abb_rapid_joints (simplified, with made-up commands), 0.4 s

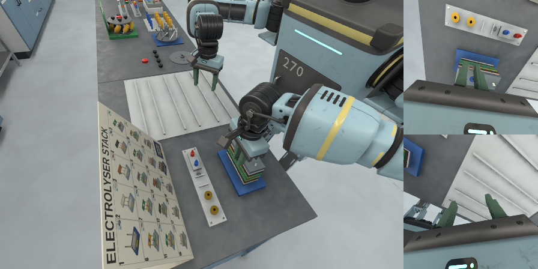R joints 98 49 -81 123 90 -96 37, 381 -198 183, 1 1 -100, 60 -80 0, 65. L joints 114 33 -104 104 96 -80 62, 451 136 162, 1 0 -100, -13 -99 0, 15. Torso joints 495. Base. Camera 713 333 619, -35 -54 -76, -88 48 6
T_ROB_R: MoveAbsJ [98.4,49.1,-80.8,122.7,90.2,-95.7,36.7], v10, fine, tool0;
T_ROB_R: g_MoveTo 64.8;
T_ROB_L: MoveAbsJ [113.8,33.0,-104.0,104.2,96.3,-79.9,62.1], v10, fine, tool0;
T_ROB_L: g_MoveTo 15.0;
Set_torso [494.9];
Set_base [0.0,0.0,0.0];

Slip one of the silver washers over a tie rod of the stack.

T_ROB_R: MoveAbsJ [98.6,49.1,-80.7,122.8,90.3,-95.8,36.8], v10, fine, tool0;
T_ROB_L: MoveAbsJ [116.5,39.6,-105.2,117.3,95.6,-79.4,68.4], v150, fine, tool0;
T_ROB_L: g_MoveTo 11.8;
Set_base [0.0,-0.2,0.0];
